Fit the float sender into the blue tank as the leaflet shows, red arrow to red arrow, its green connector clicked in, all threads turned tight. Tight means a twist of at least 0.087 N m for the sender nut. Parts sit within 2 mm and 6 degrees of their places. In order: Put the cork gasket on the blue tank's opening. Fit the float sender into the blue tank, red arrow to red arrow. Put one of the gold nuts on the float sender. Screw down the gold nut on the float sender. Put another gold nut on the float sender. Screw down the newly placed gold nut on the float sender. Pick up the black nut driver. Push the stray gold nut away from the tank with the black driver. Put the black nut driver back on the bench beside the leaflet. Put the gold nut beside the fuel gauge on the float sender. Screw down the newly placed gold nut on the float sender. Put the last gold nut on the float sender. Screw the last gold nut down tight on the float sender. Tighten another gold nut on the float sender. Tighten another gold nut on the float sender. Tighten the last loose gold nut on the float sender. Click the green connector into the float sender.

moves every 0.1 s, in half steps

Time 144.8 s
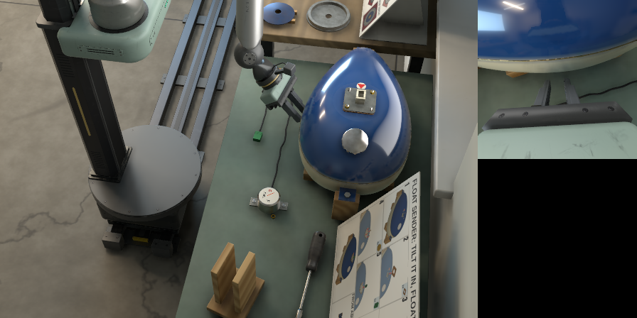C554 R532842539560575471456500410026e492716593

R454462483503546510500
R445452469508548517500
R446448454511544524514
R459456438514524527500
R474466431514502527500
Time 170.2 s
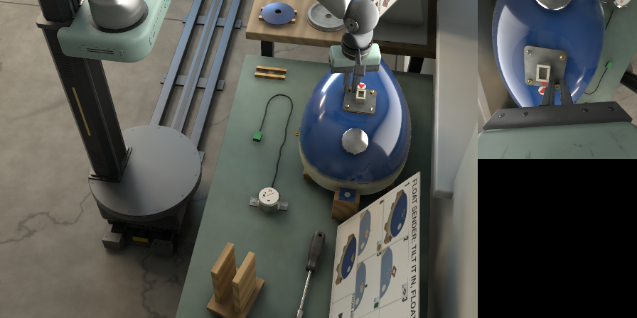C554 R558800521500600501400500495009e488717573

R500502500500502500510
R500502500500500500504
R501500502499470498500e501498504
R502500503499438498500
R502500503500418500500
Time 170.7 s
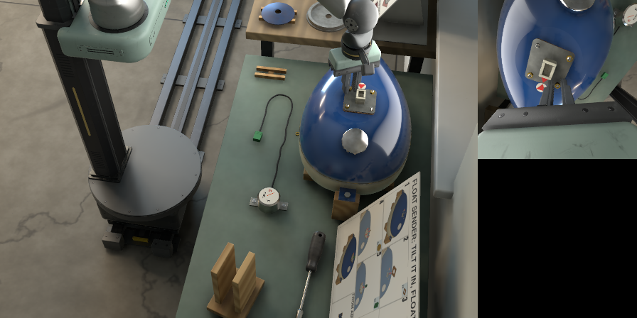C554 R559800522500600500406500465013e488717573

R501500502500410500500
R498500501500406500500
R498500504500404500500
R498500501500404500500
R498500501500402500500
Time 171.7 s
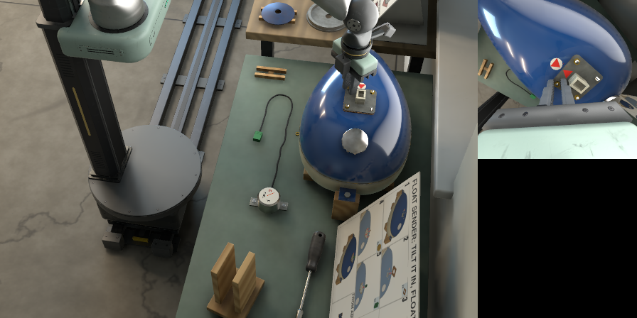C554 R558800522500600500562500422013e482714563

R500500500500400500500
R500500500500400500500
R500500500500400500500
R500500500500400500500
R500500500502400499500e493500488
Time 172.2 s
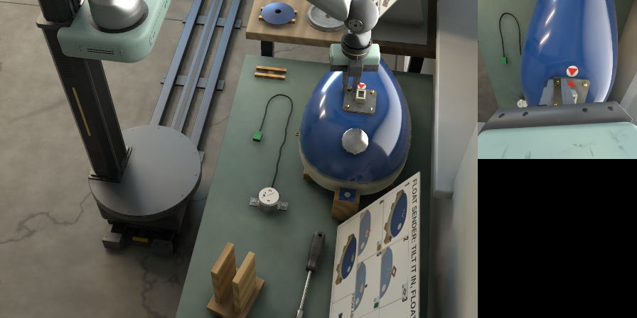C554 R558800522500600500600500507013e480715558

R500500500502400499500
R500500500500402500500
R500502500500414500500
R500500500500430500500
R500500500500452500500
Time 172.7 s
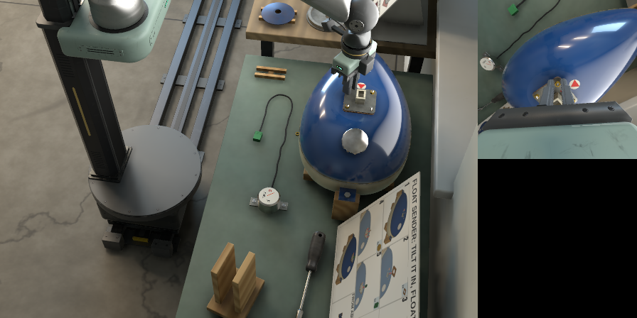C554 R558800522500600500564500576013e478715554

R500500500500472500495
R500502500500494500500
R498500501500518500500
R498500501500554500500
R498500501500586500500
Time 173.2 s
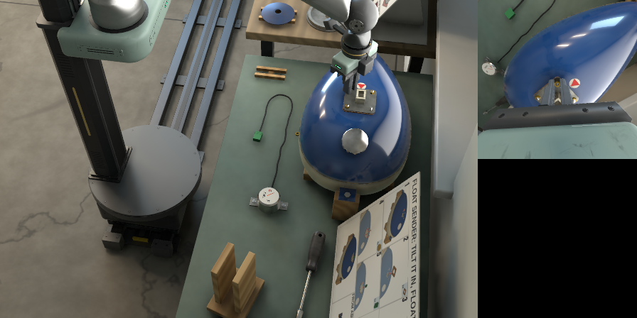C554 R558800522500600500579500562009e478715554

R500500500500604500497
R500500500500610500500
R500500500500610500500
R500500500500608500500
R500500500500608500500
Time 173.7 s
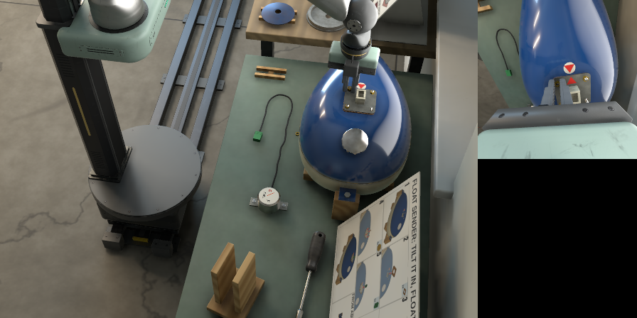C554 R558800522500600500593500463009e480714560

R500500500500608500500
R500500500500608500500
R500500500501608502500
R500500500501608502500
R502500499500608500500
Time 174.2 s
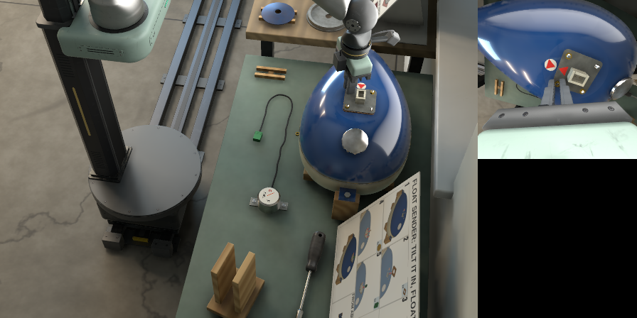C554 R558800522500600501515501401009e483714565

R502500499498608501500
R502500499500608500500
R502500499500610500500
R502500499500610500500
R502500499500608500500e514508524
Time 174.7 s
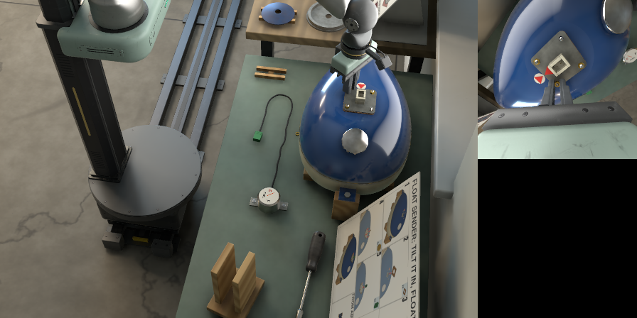C554 R558800523500600501422501438009e486716570

R502500499498608501500
R500500497498608501500
R500500497499608498500
R500500497499608498500
R500500497500608500500
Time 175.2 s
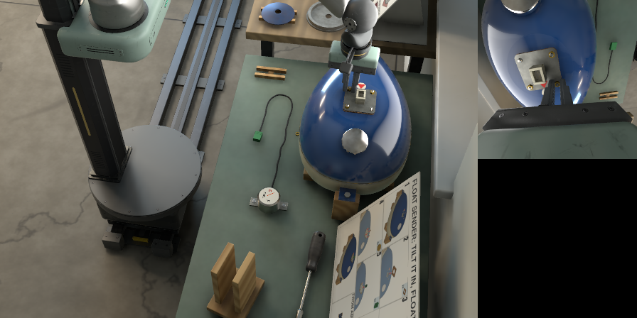C554 R558800523500600501407500536009e489718576

R500500497498608501500
R499500498498608501500
R499500498500602500500
R499500498500588500500
R499500498498552501500
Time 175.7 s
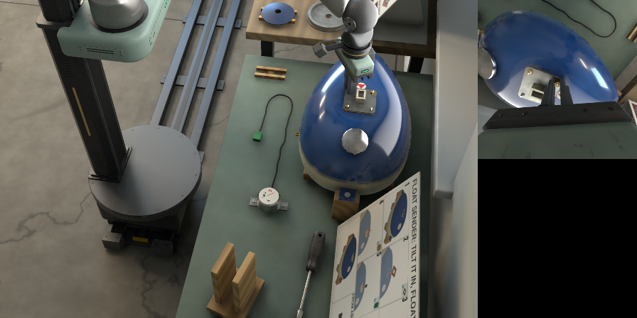C554 R559800523500600500472500596009e492721580

hold
R499498498500502500500
hold
R499498498500500500505
R499498498500502500500
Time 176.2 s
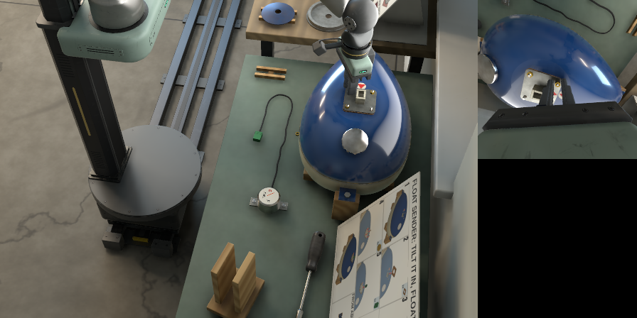C554 R558800522500600500476500597014e492721580

R500500500500496500500
R501502502500458500500
R500502500500414500500
R500500500500394500500e493492491
R500500500500388500500
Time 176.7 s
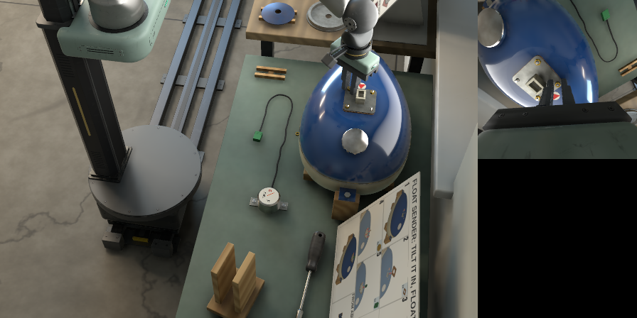C554 R558800522500600500422500562014e491719578

R500500500500386500500
R500500500500384500500
R500500500500384500500
R500500500500386500500
R500500500500386500500
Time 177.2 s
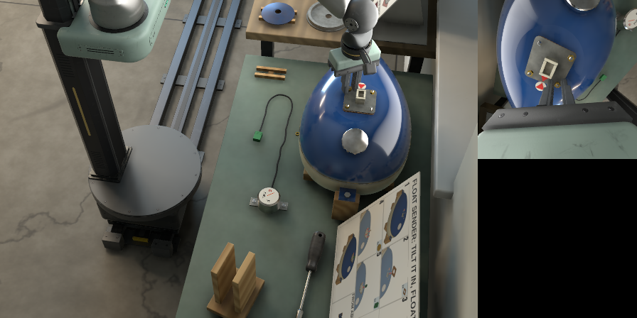C554 R558800522500600500409500458014e488716573

R498500501500386500500
R500500500500386500500
R500500500500386500500
R500500500500386500500
R500500500500386500500e492498483
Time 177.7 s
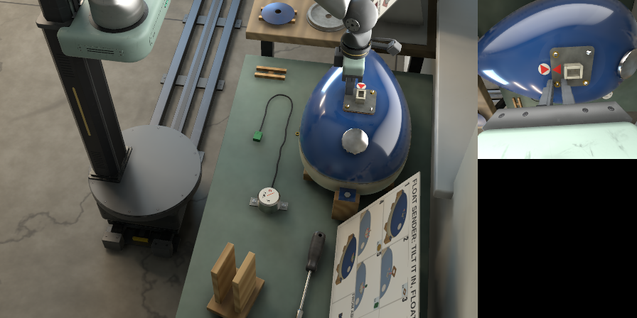C554 R558800522500600500497500400014e484714567

R500500500500384500500
R501500502500384500500
R499498498500386500500
R500500500500386500500
R500500500500384500500
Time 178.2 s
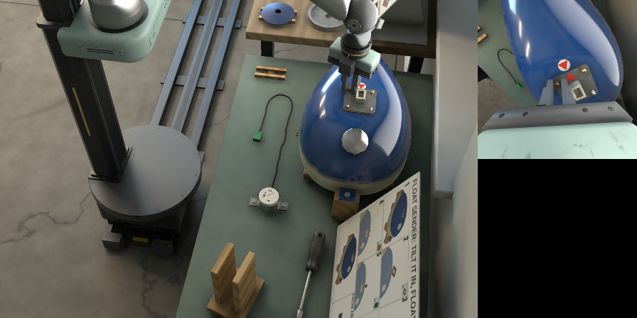C554 R558800522500600500588500453014e481714561

R500500500500386500500
R500500500500386500500
R500500500500386500500
R500500500500398500500
R500500500500416500500
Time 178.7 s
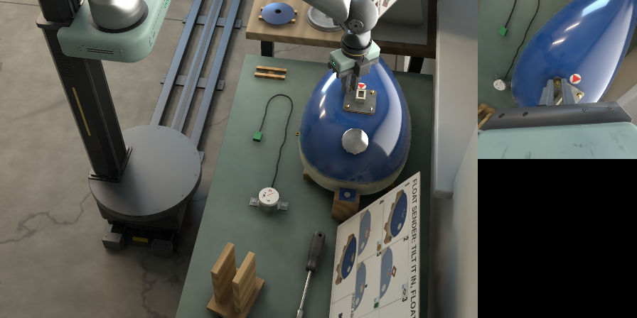C554 R558800522500600500585500552014e478715555

R500500500500440500500
R500500500500466500494
R500502500500492500500
R500502500500516500500
R500502500500554500500
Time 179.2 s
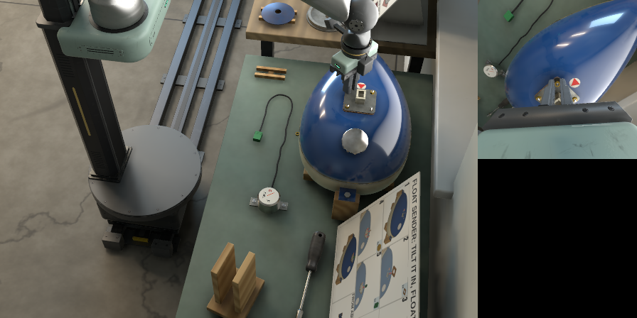C554 R558800522500600500579500561009e478715554

R500502500500588500500
R500502500500604500497
R500502500500612500506e514496527
R500502500500614500500
R500502500500614500500
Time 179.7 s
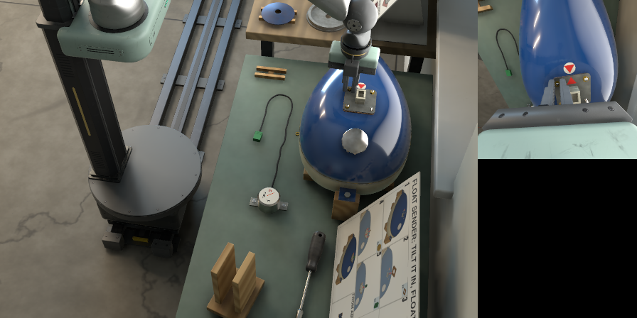C554 R558800522500600500593500463009e481714560

R500502500500614500500
R500502500501616502500
R500502500501616502500
R500500500500614500500
R502500499498614501500
